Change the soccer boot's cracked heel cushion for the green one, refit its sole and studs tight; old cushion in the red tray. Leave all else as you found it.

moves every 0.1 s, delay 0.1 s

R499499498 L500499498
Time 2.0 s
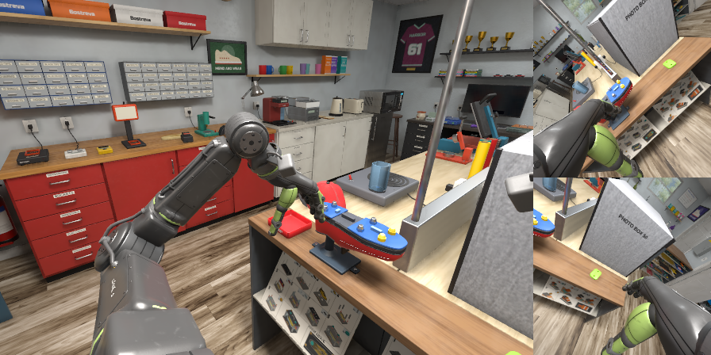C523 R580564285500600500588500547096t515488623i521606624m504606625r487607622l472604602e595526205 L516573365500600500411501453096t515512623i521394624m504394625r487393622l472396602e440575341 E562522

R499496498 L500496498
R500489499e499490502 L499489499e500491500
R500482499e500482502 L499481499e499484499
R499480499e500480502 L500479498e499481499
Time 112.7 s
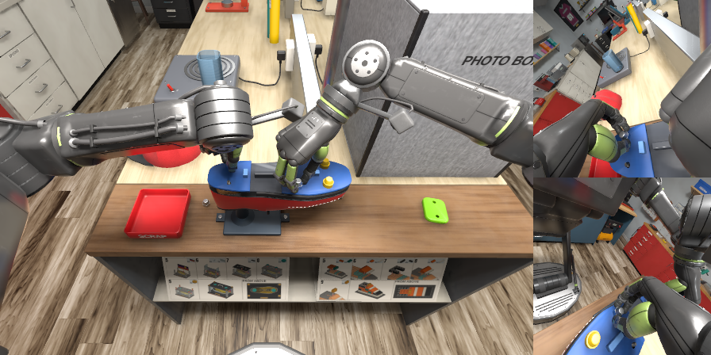C550 R515596326496600498414495449010t516534624i525560626m506558625r490544556l478541551e596557300 L481595340499600504534504406011t513466624i523441625m506439625r490457556l478458551e415560305 E500550

R499500499500501499500t500499500i500501500m500501500 L500499500499501501500t500501500i500499500m500499500e501493501
R499499499500506499500t500497500i500503500m500503500 L500498500500505501500t500503500i500498500m500498500e494488499
R500498499500511499500t500496500i500504500m500505500 L499497500500511500500t500504500i500496500m500496500
R500498498500525499500t499495500i499505500m500506500r500499502l500499501 L499497499499525500500t500503500i500496500m500496500
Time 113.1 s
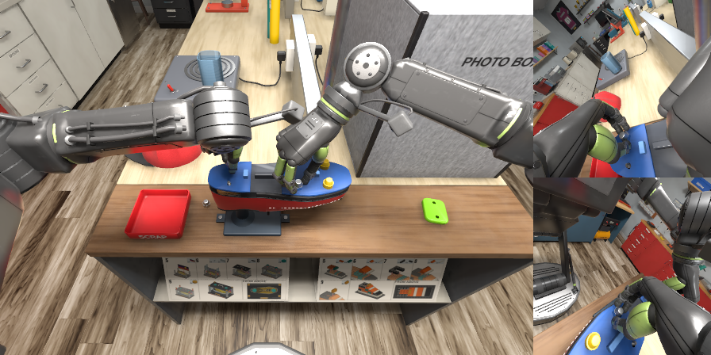C550 R515597326496600498411496455016t516531625i525563626m506560625r490544556l478541551e597557299 L481595340499600504529504404016t513469624i523439625m506437625r490458556l478458551e414558305 E500550

R501497498500541499500i499504499m500505500r500498506l501498505 L499497498499541500500m500498500
R501496497501547500500i499502499r500498504l500499504e528485479 L498497497500547500500
R500496497501544501500r500498506l500499503 L497497497500545499500
R500498497500541501500i500499500r500499505l500500502 L498498499500541499500t501501500i500498500r500501502l500501503
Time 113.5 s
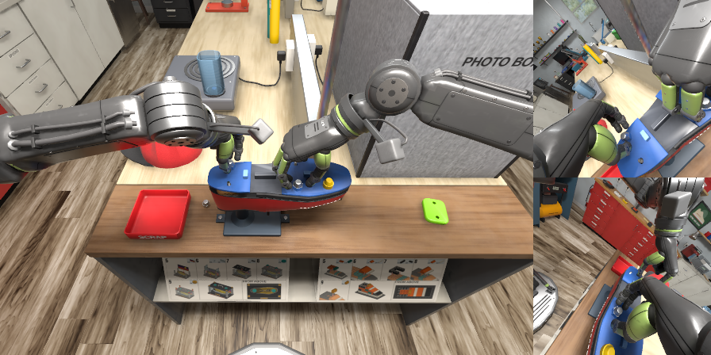C550 R515595326497600501401497511025t515527625i524567625m506566625r490541560l478540555e607553292 L481594340500600503472503404021t513472624i523436625m506434625r490458556l478458551e401557298 E500550

R500499499500539501500m501500500r500499505e506486494 L498499501500539499500r500502506
R500500499499538500500r500500502l501500502 L499501500500538499500t502501500m500499500r500501505l501502506
R499500499499538500500r500500501 L499500500500538499500l501501504
R499500498500539500500l500500502 L499501499500538499500r500500502l500500503
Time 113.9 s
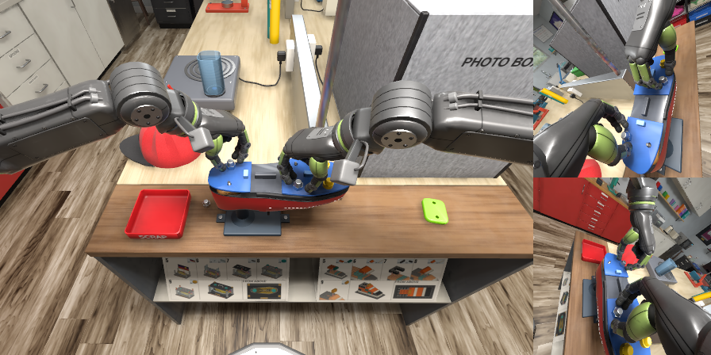C550 R515596325498600501423497564024t515527625i524566625m507566625r490540565l478540557e610547289 L481595340502600502424503436023t514472624i523434625m506434625r490460561l478460556e393558291 E500550

R499500499501541500500l500500502e479496518 L499500499500540499500r500500502l500500502
R499500499501543500500 L499500500501543500500r500500502l501501502e517512512
R499500499500547500500 L499500500501547500500m501500500r500500502l501501502e529521518
R499501499500553500500 L500501499500553500500r500500502
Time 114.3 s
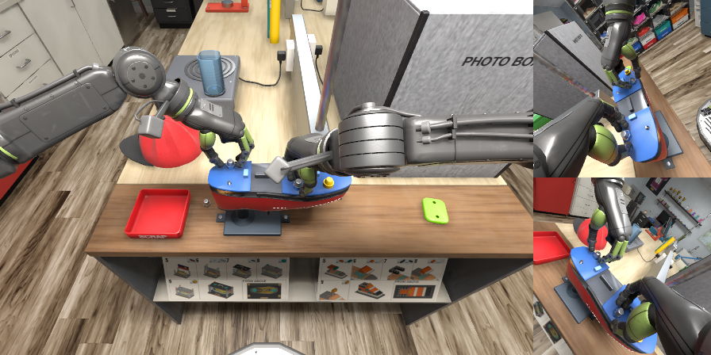C550 R515596325499600504474496597024t515527625i524566625m507566625r490540566l478539559e602546296 L480595340503600501400503491024t515473624i523434625m506433625r490459564l479461558e396561294 E500550

R499501498500545500500e453493524 L500501499500545499500r500500502
R500500498500524499500e473489512 L500499499500524499500
hold
Rm499502501 L501499498501501501500
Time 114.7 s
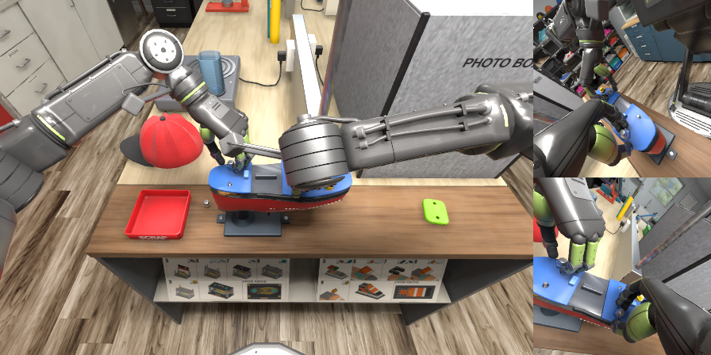C551 R515597325501600504525496597024t515527625i524566625m507566625r490540566l478539559e585544305 L480596340504600498409505541024t515473624i523434625m507434625r490460566l479461559e409566300 E500550

Rm500501500
R500499499 L501499499
hold
hold
Rt500506500i500496501m500496501 Lt500496500i500503500m500504500
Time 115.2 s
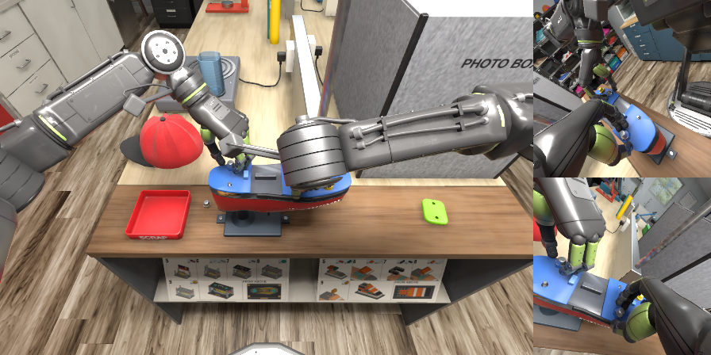C550 R515597325501600503525496597024t515527625i524566625m507566625r490540566l478539559e584544305 L480596340504600499409504541024t515473624i523434625m507434625r490460566l479461559e409565301 E500550

R500499499500499500500 L500499499500499500500
R501498498t500506500i500495500m500495500 L500499499500498500500t500496500i500504500m500504500
R501498498500498500500t500505500i500493500m500494500 L500499498500498500500t500496500i500504500m500505500
R501499499500497500500t499500500i500497500m500494500e503498498 L500499498500497500500i500504500m499500500
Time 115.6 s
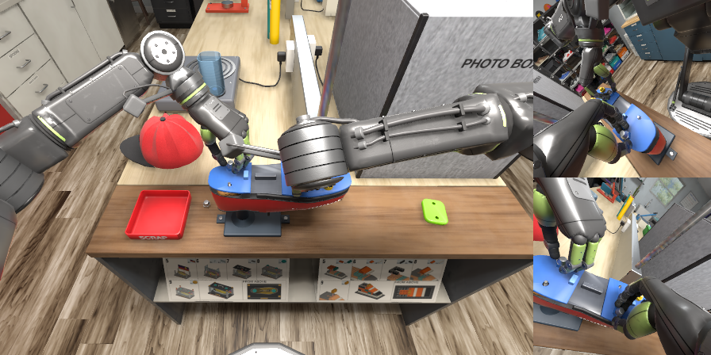C550 R515597325501600503524496597015t516532625i524563626m507562626r490540566l478539559e585544305 L480596340504600499408504540016t515468624i524437625m507437625r490460566l479461559e408565300 E500550

R500499499500496500500t500504499i499497499m500498499e505498498 L500499499500496500500t500499500i500498500
R500499498500493500500t500512496i499495497m499497497r500500498l501500499e508497496 L500499499500493500500t501495498i500501499m500503498
R500499498500487500500t501518494i498492497m499495497r500500497l501500497 L500499499500487500500t502490497i499504499m500506498r500500497l500500498
R501499499500471500500t501513496i499493498m500495498 L500499498500471501500t501494498i499504499m500504499l501500497
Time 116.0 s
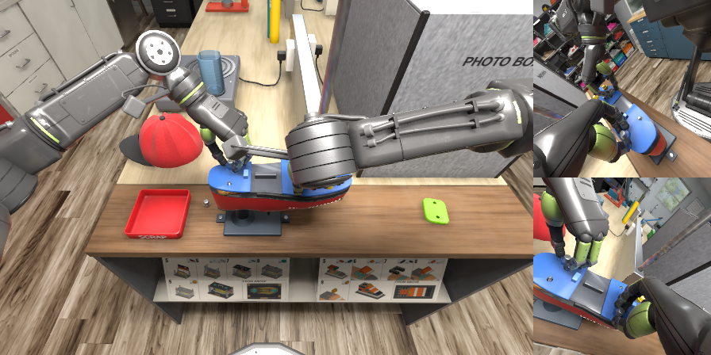C550 R515596324501600503515497599012t516533625i524561626m506560625r490540565l479539559e587541304 L480595340504600499405504532014t515467624i524438625m506438625r490460566l479461559e407565300 E500550

R501499500500456501500m500495498r500500497l500500497 L501498498500456501500t501493498i499505499m500505499r500500497
R501499500500451501500t501513496i499492498r500500497e545504471 L501498498500451500500t501491497i499506498m500506498r500500497l501499497
R501499500500453500500t501515495i498492497m500494497l500500498e535498474 L501499498500453500500t502489497
R501499500500456500500t501516495i498490497m500493497r500500497l501501498 L501499499500457500500t502487496i499506498m499506497r500500497l500500498e488496491
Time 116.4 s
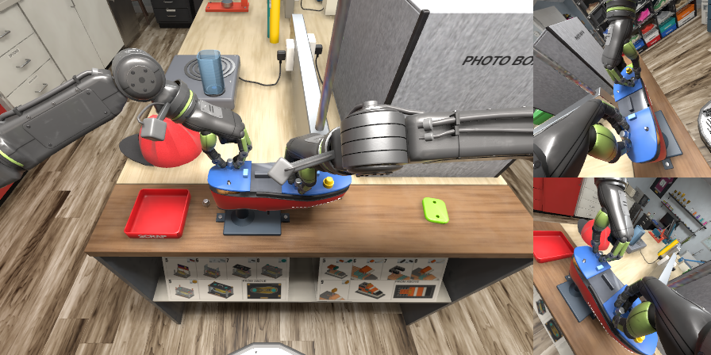C550 R515596325499600503454497589011t516534624i524561626m506560625r490540561l479540555e602543296 L480595340503600501405503470012t515467624i524439625m506439625r490460561l479461556e396565293 E500550

R500499500500460501500t501517494l501501498e517499485 L501498499500460500500t502485495i499507498m499507497r500500497l500500498
R500499501500463501500r500501497l500501498 L501498499500462500500l500500498
R500499501500464501500l500500498 L501499499501463500500t502485495r500499498l500499498
R500499501501464501500 L501499500500464500500r500499498
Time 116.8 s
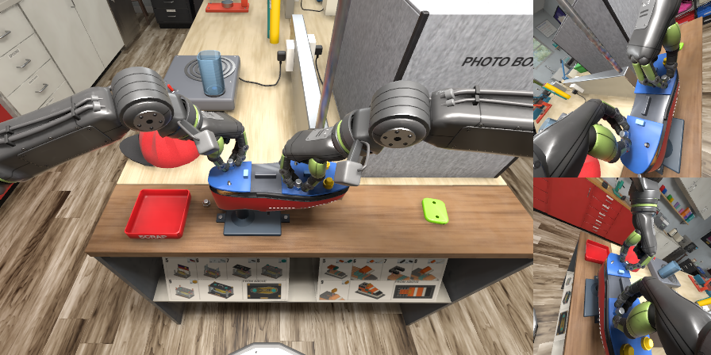C550 R515597325497600501413497548011t515534624i524561626m506560625r491541558l479541553e610542289 L480595340502600503437503422011t515466624i524440625m505440624r490460558l479460553e394563291 E500550

R499499501501463500500r499501499l500501499e493527509 L501498500500463500500
R499499500500462500500e485539514 L501499500500463500500
R499500500500456500500e476537519 L501499501500457501500r499499499l500499499
R499500500500448499500r500501499 L501499501499448501500e545493527
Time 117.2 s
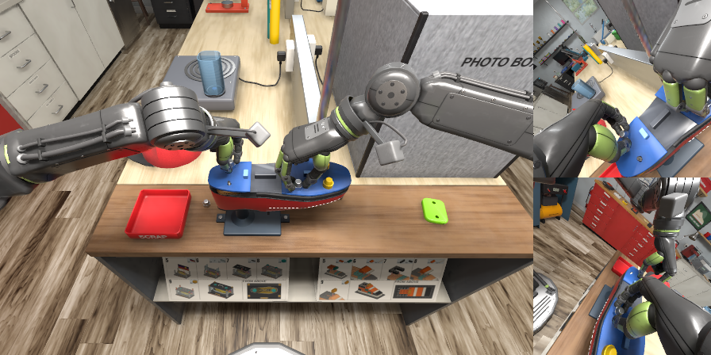C550 R515597326496600500400496503011t516534624i524561626m506559625r490541557l479541551e607552292 L481596340501600504480504402011t515466624i524440625m505440625r490459557l479460552e401564297 E500550

R499499499500457500500 L501499500500457501500e539485522
R499499499500479500500 L500498500500479501500
R499499498
hold
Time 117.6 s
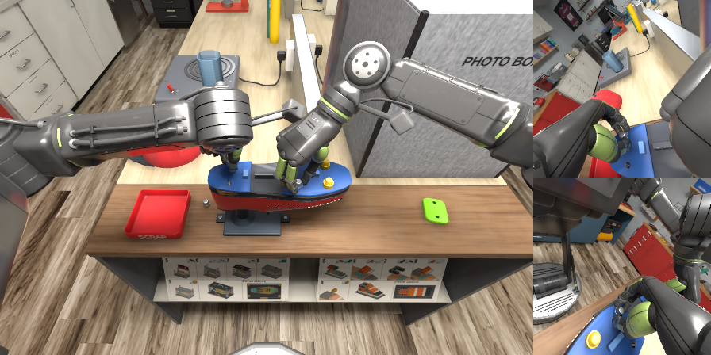C550 R515596326496600498414495450011t516534624i524561626m506559625r490542556l478542551e596558299 L481595340499600504535504406011t514467624i524441625m505440625r490458556l478459551e415560305 E500550

hold
L500499500
Rt500512496i498493497m500496498r500501500 Lt502489497i499504499m500504499r500499500
Rt500503499i500498499m500499499r500501500 L500499500500501501500t501497499i500501499m500501499e500494501
R499499499500502500500t500499500i500502500m500501500r500499500 L500499499500503501500t500501500i500499500m500499500r500501500e497490500
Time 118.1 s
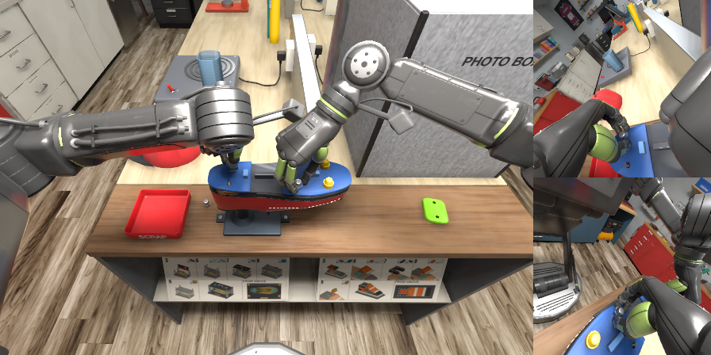C550 R515596326497600498414496450011t516534624i524561626m506559625r490543556l478542551e596557300 L481595340499600504535504406012t514467624i524441625m505440625r490458556l478459551e415560305 E500550

R500498499500508500500t500497500i500504500m500503500r500499500 L499498499499508500500t500503500i500496500m500497500r500501500e490488497
R500497499500516500500t500496500i500506500m500506500 L499497499499516500500t500503500i500496500m500496500
R500497498500531500500t500495500i500506500m500507500r500500503l500498504 L499497498499531500500
R501496498500545500500t499497500i500503500m500504500r500499504l500499503 L499496498500545499500
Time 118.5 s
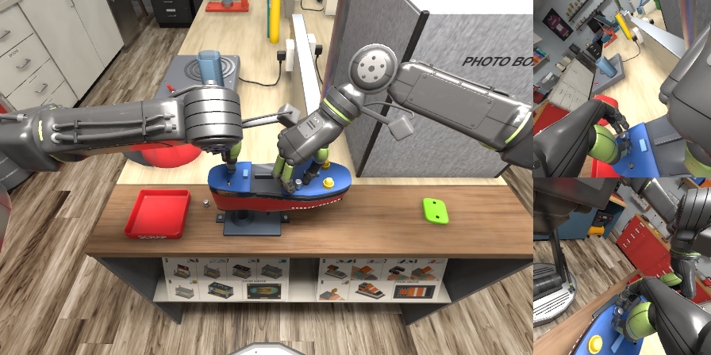C550 R515596326497600498406496466020t516530625i524566626m506564625r490542556l478542551e599557298 L481595340499600503517504401019t514470624i524437625m505436625r490459556l478459551e411556303 E500550

R501497498500547500500i499500500r500499507l500498506e526485480 L498497498500547499500t501501500i500499500m500499500r500501502l501502502
R500497498500543500500 L498498498500543499500t501502500i500498500m501499500r500501506l500502505
R500498498500540500500r500499504l501499504 L498499500500541499500i500498501
R500500499500539501500i500499500r500500502e504487496 L498499501500540499500m501499501
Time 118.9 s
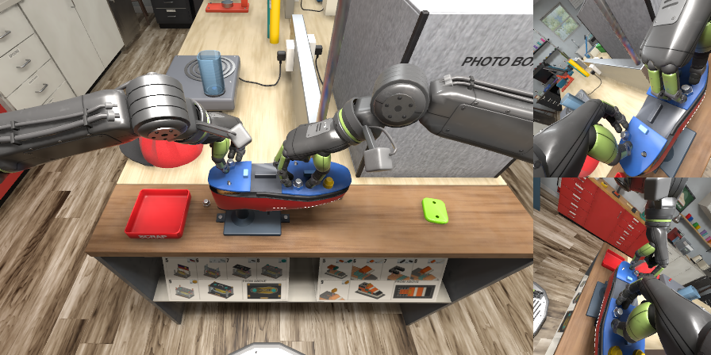C550 R515595326497600501405497532025t515528624i523567626m506567625r490541564l478539558e609552290 L481594340501600503452503412022t515472624i524435625m506435625r490460560l478461555e397556295 E500550

R500500499500539500500r500500502 L499500500500538499500r500500502l501500502
R500500498500539500500l500500501 L499500500500538499500r500500502
R499500498500541500500 L499501500500540499500r500500502l501500502
R499500499500543500500 L499500500500542499500r500500502
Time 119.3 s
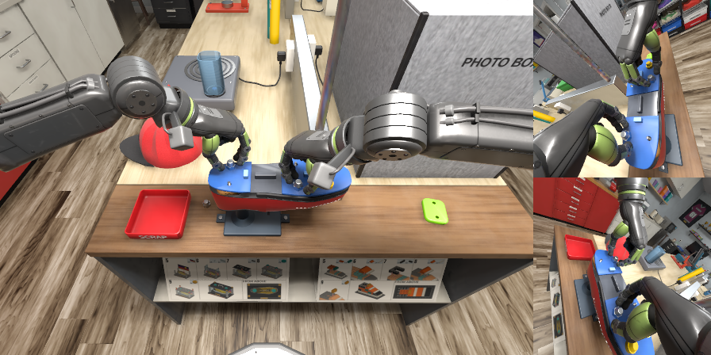C550 R515596325498600502438497578024t515527625i524566626m506567625r490540566l479539559e609548291 L480595340503600501412503453023t515472624i524434626m506434626r490460563l479461557e393558291 E500550

R499500499500545500500e465496526 L499500500501545499500r500500502l500500502e523521515
R499501499500550500500 L500501499501550499500e534523521
R499501498500551500500e448492528 L500502498500552500500r500500501
R499499498501535499500e461488518 L500499499500535500500
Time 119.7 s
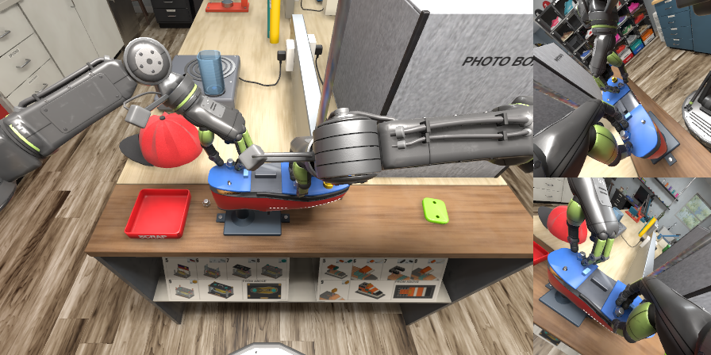C550 R515596325499600503494497600024t515527625i524566626m506567625r490540566l479539560e595547301 L480595340504600499401504511023t515473624i524434626m506434626r490460565l479461559e401564297 E500550

R501499498500515499500 L501498499501514500500
hold
hold
hold
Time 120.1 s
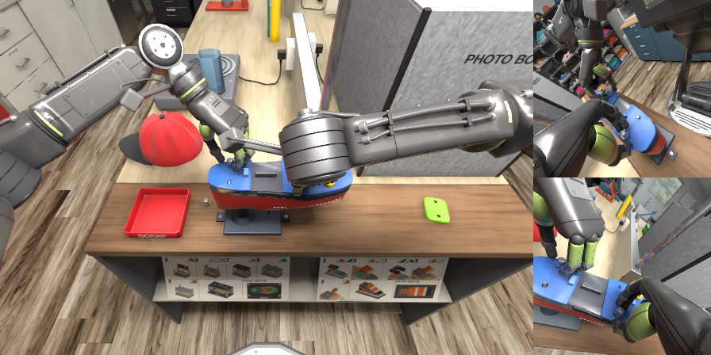C550 R515595324500600504525496597024t515527625i524566626m506566625r490540566l479539560e585543305 L480594340504600499409504542023t515473624i524434626m506434626r490460566l479461559e409564301 E500550

L500500499500500500500
hold
L500499499
R500499499t500505500i500494500m500496501 Lt500496501i500506500m500506500
R500499499500499500500 L500499499500499500500
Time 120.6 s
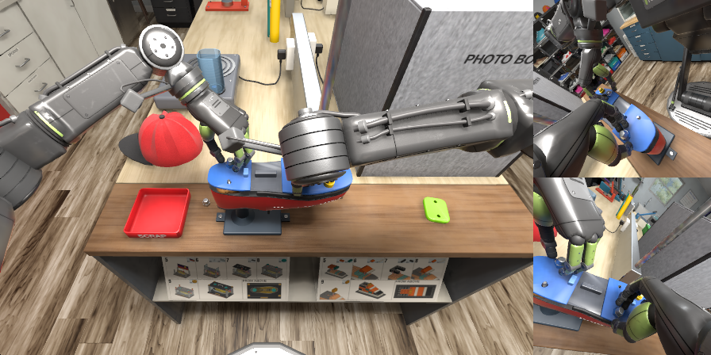C550 R515595325501600503525497597024t515527625i524566626m506566625r490540566l479539560e585543305 L480594340504600499409504542023t515473624i524434626m506434626r490460566l479461559e409564301 E500550

Rt500505500i500493500m500495500 Lt500496500i500506499m500506499
R500499500500498500500t500505500i500498500m500494500 L500499499500498500500t500494500i500504500m500501499
Rt500500499i500499499m500494500 L499499499500497501500t500494500i500501500
R500499499501497500500t500503499i499495499m500499499 L499499499500497500500t500497499i499502499m500503499
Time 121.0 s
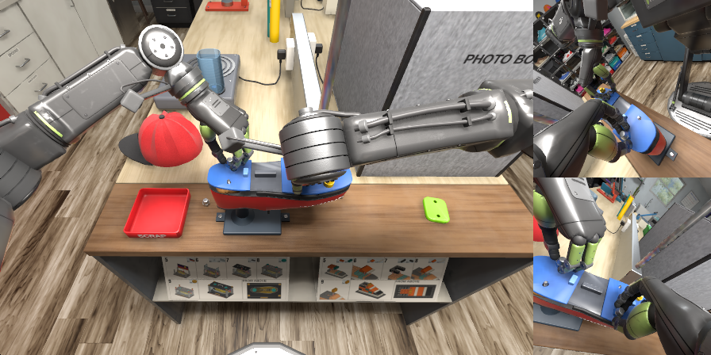C550 R515595325500600503524497597015t515532625i524562626m506562626r490540566l479539560e585543305 L480594340504600499409504541015t515469625i524439625m507438626r490460566l479461559e408564301 E500550

R500500499501494500500t501510497i499492498m500497498r500500498l500500498 L500499499500495500500t501492497i499505498m499508498r500500498l500500498
R500500498500491500500t501515496i499491498m500496497r500500497l501500497 L500499499500491500500t502486494i498509497m499511496r500500497l501500497
R501499498500480500500i499493498 L500499499500480500500t502484494i498509497
R501499499500462500500t501513496m499495498r500500497l501501497 L500499498500462501500t502484495i498509497m500510496r500500497l501499497
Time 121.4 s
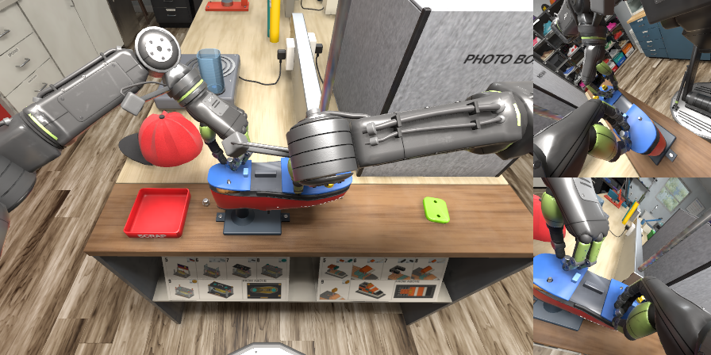C550 R515595325500600504515496599012t515533624i524559626m506560625r490540564l479539558e588543304 L480594340503600499405504532012t515466624i524440625m506439626r490460564l479461558e406564300 E500550

R501499500500452500500t501513496i498492497r500500497e545504472 L500499498500452501500r500500497
R501499500500452500500t502515495i498491497m500494497l500500498 L500499498501452500500l500500498
R501499501500454500500t502516495i498490497m500493497r500500497l500500498e529497476 L500499499501454500500r500500497l500500498
R501499501500457500500t502517494i498489496l500500498 L501499499500457500500
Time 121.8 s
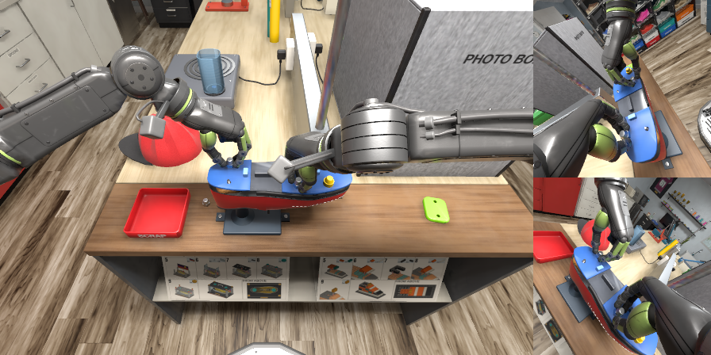C550 R515595325499600503454497589011t515534624i524560626m506560625r491540561l479540555e604544294 L480594340503600501404503471011t515466624i524440625m506439626r490460561l479460555e395563292 E500550

R501499501500461501500r500501497l500501498 L501499499500461500500r500499497l500499498
R500499501500463501500l500501498 L500499499500463500500
R500499501500463501500 L501499499500462500500
R500499501500462500500r499501499l500501499e493520508 L501499499500462500500r500499499l500499499
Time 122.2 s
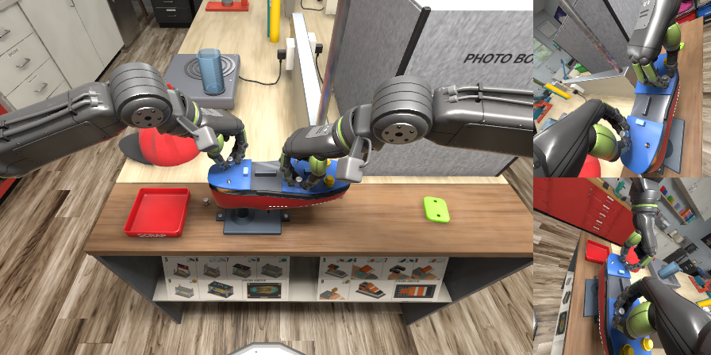C550 R515595325497600501412497548011t515534624i525559626m506559625r491541558l479540552e610544289 L480594340502600503437503422011t515466624i524440625m506440626r490459558l478460552e394561292 E500550

R499499501500462500500e486533513 L501499499500462500500
R499500501500458500500e478539517 L501499500500458500500
R499500500500450500500t500517494m500495498r500501499 L501499500500450501500t501484494r499499499
R499499500499452500500 L501499500500453501500e542494523
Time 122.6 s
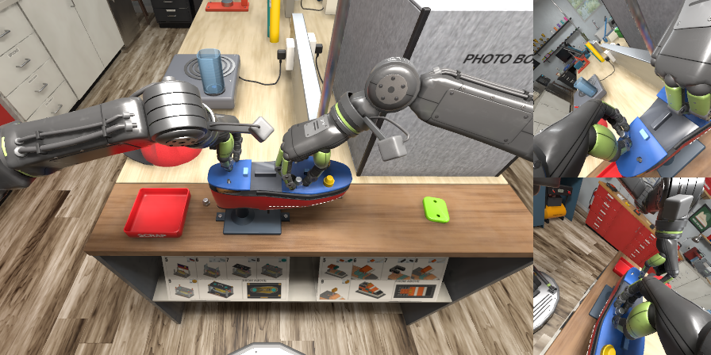C550 R515595326497600500400497491010t516534624i525560626m506558625r490542557l478541551e605556294 L481594340501600504492504400011t515466624i524441625m506440626r490458557l478459552e404561299 E500550

R499499500499472500500 L500499500500473500500
R499499499 L500499499
hold
R499499499500500500500
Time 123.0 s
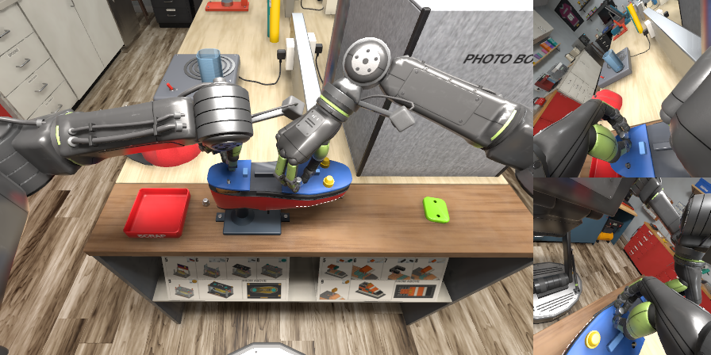C550 R515595326497600498414496449010t515534624i525560626m506559625r490542556l478541551e595559300 L481594340499600504535504406011t514467624i524442625m506441625r490458556l478458551e415560305 E500550

hold
Rt501510497i498493498m500497499 Lt501489497i499504499m500505498e499495500
R499499499500501500500t500502500i500499500m500499500 Lt500498500i500501500m500501500
R499499499500503500500t500498500i500502500m500502500 L500499499500503500500t500502500i500498500m500498500e497489500
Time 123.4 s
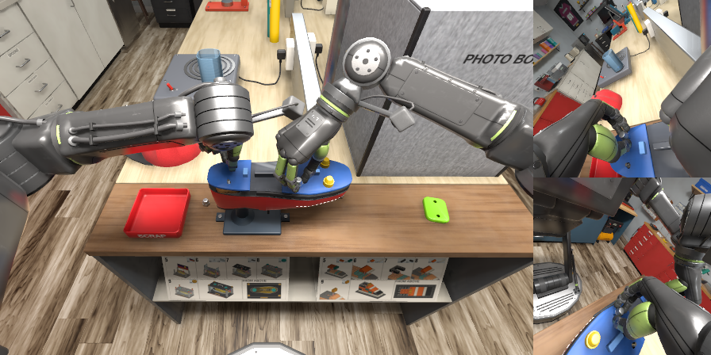C550 R515595326497600498414496449010t515534624i525560626m506559625r490542556l478541551e595559300 L481594340499600504535504406011t514467624i524442625m506441625r490458556l478458551e415559305 E500550

R500498499500509500500t500497500i500504500m500504500 L500498498500509500500t500504500i500496500m500497500e490489497
R500497499500519499500t500493500i500509500m500508500r500499501l500499501 L499497498500519500500t500506500i500492500m500492500r500501501l500501501
R500496499500535499500t500493500i499508499r500497503l500499504 L499496499500535500500i500492500m500492499r500501504l500501504
R501498498500546500500t500496500i499504499r500498506l500499503 L498498498499546500500t501503500i500495500m500495499l500501503
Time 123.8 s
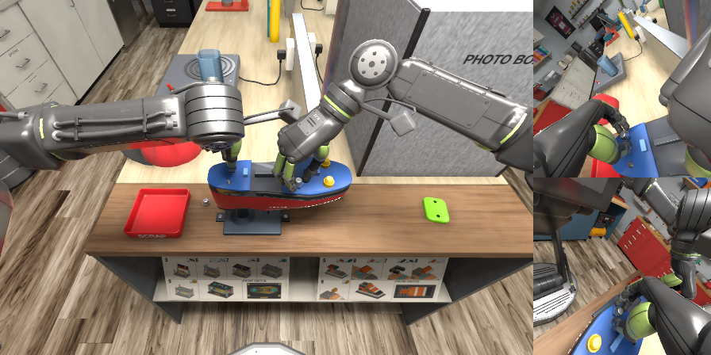C550 R515595326497600498409496459017t515531624i525564626m506562625r490542556l478541551e599558298 L481594340499600504525504403018t514470624i524438625m506437626r490458556l478459551e411555303 E500550

R501496497501546501500i499500499l501499506 L498497498500546499500m500499500r500501507l501502503
R500497497500543501500r500500503 L498497498501543499500l501502503
R500499498500541501500i500499500r500500502l501499504 L498498500500542499500r500501505l501501503
R500500499500542500500r500500502 L499500501500542499500r500500502
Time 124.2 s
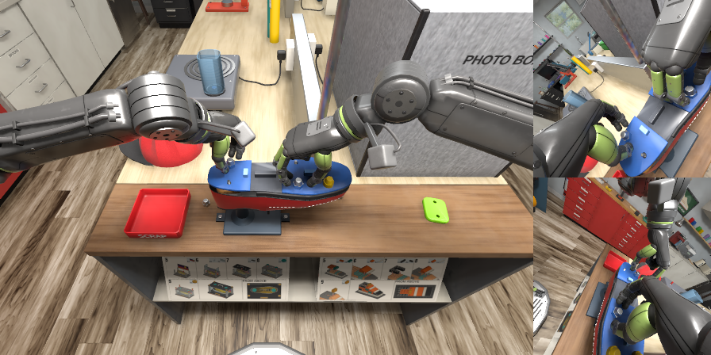C550 R515594326497600501404497528028t515526624i524569625m506567625r490540562l479539558e609555290 L481593340501600503456503410027t515474624i524432625m506431625r490460564l478461556e396557294 E500550

R500500499500543500500r500500502 L499500501500542498500l501500502
R499500499500543500500r500500502 L498500500500543499500
R499500499500544500500r500500502 L498500500500543499500
R499500499500545500500 L500501499500544499500e517515512
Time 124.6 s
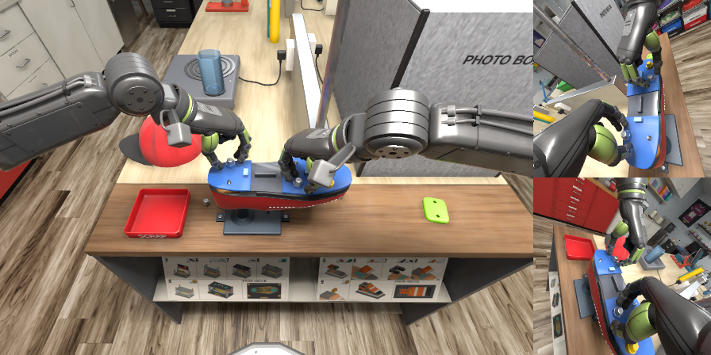C550 R515595325498600503439497579027t515526624i524568625m506567625r490540565l479539559e607554292 L480593340503600501411503454027t515474624i524432625m506432626r490460566l479461559e393558291 E500550

R499501498500548500500 L500501499501548500500e530522519
R499501498500553500500 L500501499501553500500
R500500499500542499500e456492523 L500500499500543499500
R500500499500522499500 L501499499500522500500
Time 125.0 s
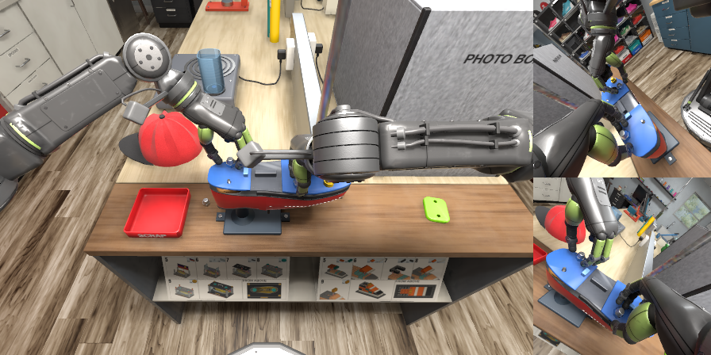C550 R515595325499600504506497600027t515526624i524568625m506567625r490540566l479539559e591554303 L480594340503600499403503523027t515474624i524432625m506432626r490460566l479462559e404564298 E500550

Rm500502501e493491504
R501499498 L501498498501501500500
hold
hold
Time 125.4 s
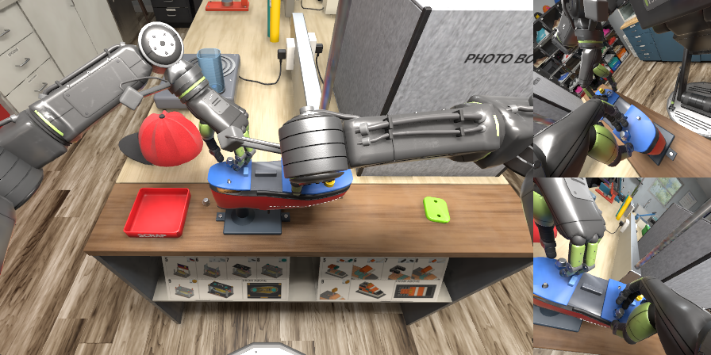C550 R515595325501600504525496597027t515526624i524568625m506568625r490540566l479539559e585550306 L480593340504600498409504542027t515474624i524432625m506432626r490460566l479462559e409564301 E500550

hold
Rt500505500i500496500m500495500 L500499500500499501500t500495500i500504500m500505500
R501499499500499500500e501494499 Li500505500
R501499498500498500500t500505500i500496500m500495500 L501499499500498500500t500495500m500506500
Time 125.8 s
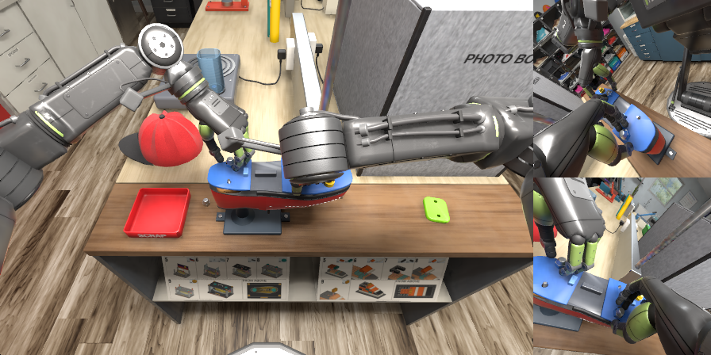C550 R515595325501600504525496597025t515527624i524567625m506567625r490540566l479539559e585550306 L480594340503600498409504541026t515474624i524433625m506433626r490460566l479462559e409564301 E500550

R500498498500498500500t500504500i500496500m500495500 Lt500496500i500505500m500506500
R500499498500498500500t500504500i500496500m500495500 L500499499500497500500t500496500i500505500m500506500
R500499499500496500500t500504500i500495500m500494500 L499499499500496500500t500496500i500505500m500500499
R500499499500493500500t500502500i499499500m500498499 L499500499500493500500t500497499i499502499m500503498
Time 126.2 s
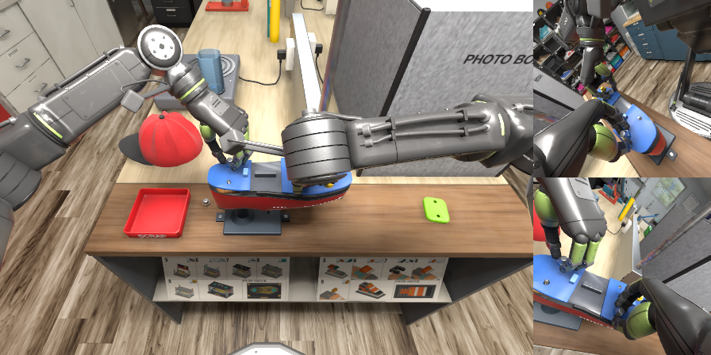C550 R515595325501600504521496598014t515532625i524562626m506560626r490540566l479539559e585549305 L480594340504600498407504538014t515468625i524438626m506439627r490460566l479462559e408564301 E500550

R500499499500487500500t500509497i499496498m500496497r500501498l500500499 L499500499500487500500t501491497i499504498m499507497r500500498l500499499
R500500499500471500500t501515494i498494497m500494496r500500497l500500497 L500499499500471501500t501489496i499505498m499509497r500500497l501500497
R501499500500455500500t501517494i499492497m500492496r500500497l501500497e544502474 L500499498500455501500t502488496i499507498l501500497
R501498500500450500500r500500497 L500499498501450500500t501487496i498508498m500508497r500500497l501500497
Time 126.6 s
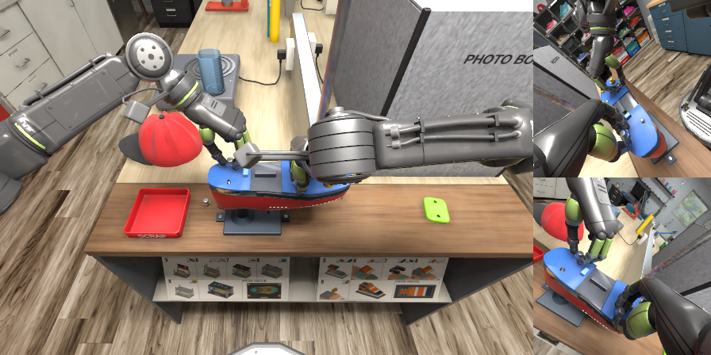C550 R515596325500600503489497599012t516534624i524561625m506559625r490540564l479539558e593549302 L480594340503600499400503506012t516466624i524439625m506440625r490460564l479461557e403565297 E500550

R501498500500452501500r500500497l501501497 L501499498501452500500t501485495i498508497m500509496r500500497
R500498500500455501500i498492498r500500497e526500478 L501499499500455500500l500500498e492495494
R500499500500458501500r500500497l500500498 L501499499500458500500m500508497r500500497l500500498
R500499501500460501500r500501497l500500498 L501499499500460499500l500499498
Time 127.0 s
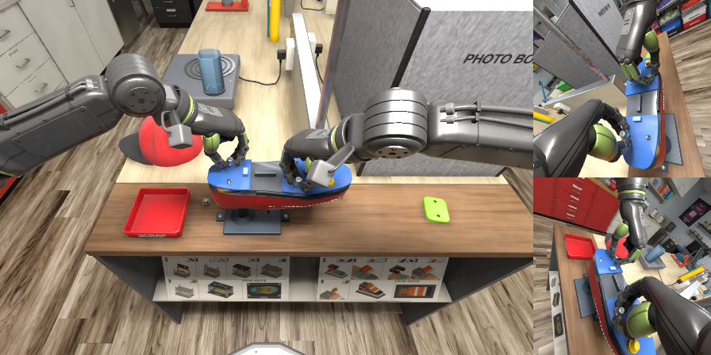C550 R515595325498600502427497569011t516534624i524561625m506559625r490540560l479540554e608549291 L480594340502600502420503441011t516466624i524440625m506441625r490460561l479461554e394563291 E500550

R500499501500460501500 L501499499500460500500
R500499500501460500500 L501499499500459500500r500499498l500499499
R499499499501459500500r499501498l500501499e487521511 L501499500500459500500
R499499499500456500500e477533517 L502499500500456501500
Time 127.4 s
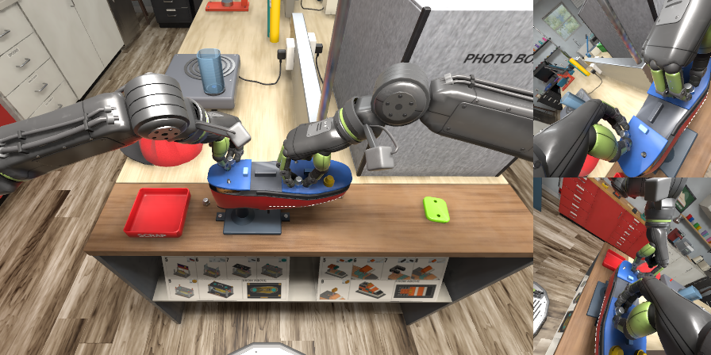C550 R515595326497600501401497517011t516534624i524561625m506559625r491541558l479540553e609551290 L480594340501600503467504406011t516466624i523440625m506441625r490459558l479460552e397562295 E500550

R499500500500449500500 L502499500499449501500t500485495i499507498r500499499l500499499e546496527
R499500499500452500500r500501499l500501499 L502499500500452501500e541484524
R499496499500472500500e477504514 L501496500501473501500e524480514
R500494498 L500494500500492501500m500507497r499499499l500499499e509484505
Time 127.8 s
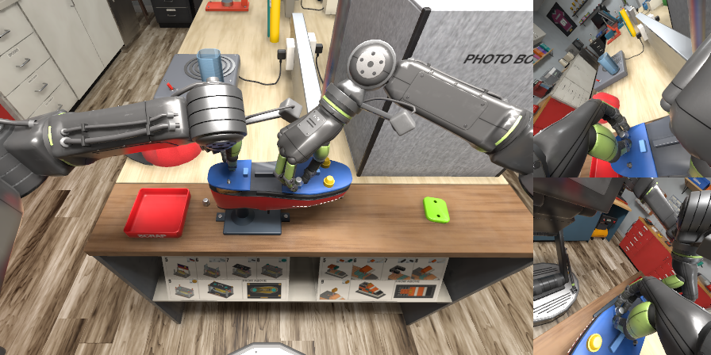C550 R515595326497600498412496452011t516534624i524561625m506559625r490542556l478541551e597560298 L481594340499600504532504405011t515467624i524441625m506441625r490458557l478459551e413559304 E500550

R500492498501499500500t501514496i499493498m499493498r500501499 L500491499e503486502
R500489499t500510497i499495498m499495498 L500489499e501486501
R500487499e499496501 L500488499e500486500
R499486499m500495498e498492502 L500486499e500485500
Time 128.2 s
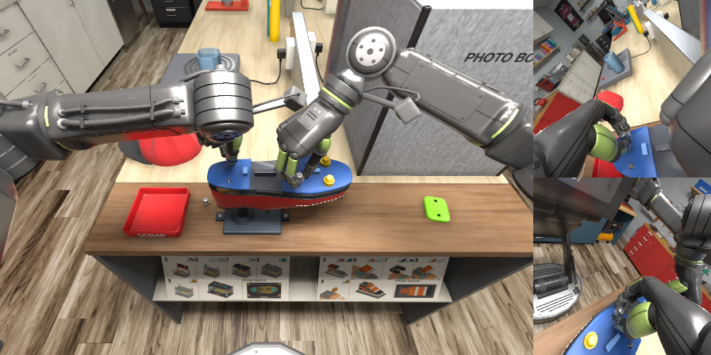C550 R515592325497600498414496449011t515534624i524561625m506559625r490543556l478542551e595560300 L481590340498600504535504406011t515467624i524441625m506441625r490458556l478458551e415552305 E500550

R499488499e499495501 L499487499e500486500
R499489499e498494502 L499489499e500487500
Le499488499
R500498499 L500498499
